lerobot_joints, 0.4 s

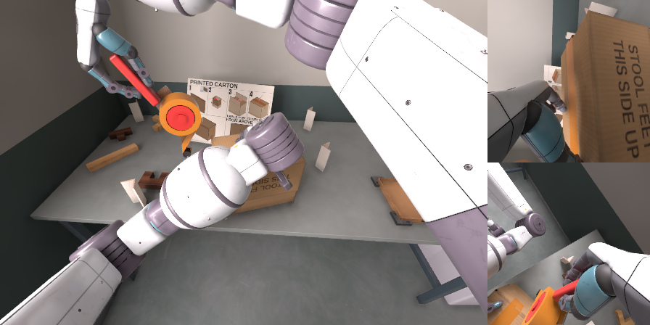R joints 131 0 -84 65 105 -98 -39, 712 181 1229, 14 -53 -84, -24 80 -55, 15, tips 23 39 153, 30 75 154, 6 74 153. L joints 75 10 -57 118 -9 -113 -1, 678 -38 1037, 43 63 -65, -83 56 -1, 67, tips 20 1 153, 21 -119 155, 9 -54 93. Torso joints 453. Base. Head -7 43. Camera 210 -10 1415, 73 -9 -68, -12 -99 0
{"right_j1.pos": 131.1, "right_j2.pos": -0.3, "right_j3.pos": -84.5, "right_j4.pos": 64.7, "right_j5.pos": 104.6, "right_j6.pos": -98.5, "right_j7.pos": -38.6, "right_grip.pos": 13, "right_thumb_x.pos": 23.5, "right_thumb_y.pos": 38.7, "right_thumb_z.pos": 153.4, "right_index_x.pos": 29.9, "right_index_y.pos": 75.3, "right_index_z.pos": 153.8, "right_middle_x.pos": 6.3, "right_middle_y.pos": 73.6, "right_middle_z.pos": 152.6, "left_j1.pos": 74.6, "left_j2.pos": 10.2, "left_j3.pos": -57.4, "left_j4.pos": 118.5, "left_j5.pos": -8.8, "left_j6.pos": -112.6, "left_j7.pos": -1.3, "left_grip.pos": 56, "left_thumb_x.pos": 20.1, "left_thumb_y.pos": 1.1, "left_thumb_z.pos": 153.1, "left_index_x.pos": 21.2, "left_index_y.pos": -118.8, "left_index_z.pos": 154.6, "left_middle_x.pos": 8.5, "left_middle_y.pos": -54.2, "left_middle_z.pos": 93.1, "t1.pos": 452.5, "forward.pos": 0.0, "left.pos": 0.0, "turn_left.pos": 0.0, "pan.pos": -6.9, "tilt.pos": 42.8}

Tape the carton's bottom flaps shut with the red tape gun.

{"right_j1.pos": 131.2, "right_j2.pos": -0.7, "right_j3.pos": -84.7, "right_j4.pos": 64.1, "right_j5.pos": 104.5, "right_j6.pos": -98.8, "right_j7.pos": -38.9, "right_grip.pos": 0, "right_thumb_x.pos": 24.4, "right_thumb_y.pos": 75.7, "right_thumb_z.pos": 137.5, "right_index_x.pos": 29.1, "right_index_y.pos": 51.6, "right_index_z.pos": 144.8, "right_middle_x.pos": 6.8, "right_middle_y.pos": 64.2, "right_middle_z.pos": 148.8, "left_j1.pos": 77.8, "left_j2.pos": 13.6, "left_j3.pos": -61.8, "left_j4.pos": 118.8, "left_j5.pos": -4.6, "left_j6.pos": -111.0, "left_j7.pos": 5.6, "left_grip.pos": 44, "left_thumb_x.pos": 38.5, "left_thumb_y.pos": -6.1, "left_thumb_z.pos": 154.0, "left_index_x.pos": 23.0, "left_index_y.pos": -117.4, "left_index_z.pos": 155.1, "left_middle_x.pos": 8.6, "left_middle_y.pos": -54.2, "left_middle_z.pos": 93.2, "t1.pos": 452.3, "forward.pos": 0.0, "left.pos": 0.1, "turn_left.pos": 0.0, "pan.pos": -6.9, "tilt.pos": 42.8}
